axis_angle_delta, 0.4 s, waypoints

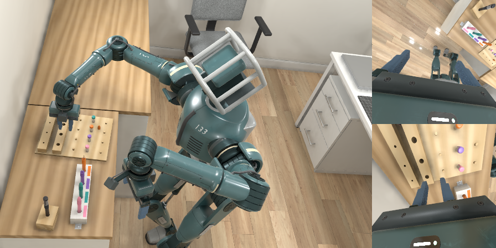R 497 -322 136, 0 0 -100, -89 45 0, 30. L 439 253 451, 0 0 -100, 0 -100 0, 110. Base. Camera 734 791 1428, -41 -55 -72, -89 42 19

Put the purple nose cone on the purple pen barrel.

right position: -0.5 -8.9 -3.3; rotation: 0.00 0.00 1.00 50.3
left position: 0.0 0.0 0.0
base: 0.0 0.0 0.0
